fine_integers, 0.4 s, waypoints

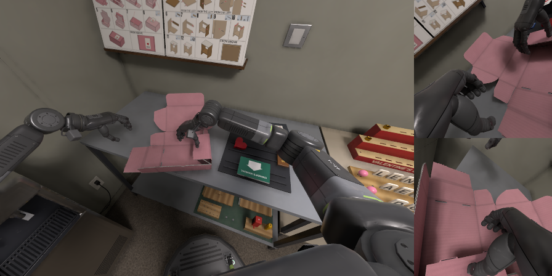R 530 -24 894, 0 0 -100, 67 74 0, 78, tips 14 0 124, 21 92 125, 4 93 125, -12 93 121, -27 94 108. L 575 246 960, 15 -24 -96, -65 71 -28, 50, tips 15 -14 124, 21 -80 125, 4 -80 125, -13 -80 122, -28 -82 110. Base. Head -12 44. Camera 93 -15 1380, 67 -15 -73, -21 -98 1
53012,-2417,89368,-11229,-29328,53,7799,1407,-50,12408,2107,9217,12548,379,9281,12496,-1221,9349,12122,-2726,9378,10751,57539,24582,95960,-11022,28474,-4290,5024,1488,-1433,12417,2114,-7956,12508,388,-7957,12528,-1273,-7996,12177,-2756,-8175,10951,0,0,0,-2085,7765

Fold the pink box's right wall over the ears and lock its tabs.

52856,-3122,90710,-10810,-29590,-64,9588,1408,-1546,12139,2112,10557,12463,378,10656,12520,-1221,10403,12127,-2833,10409,10238,57558,24562,95935,-11026,28482,-4282,5038,1469,-1405,12420,2126,-7977,12505,415,-7885,12536,-1269,-8028,12165,-2761,-8188,10950,22,8,-3,-2082,7764
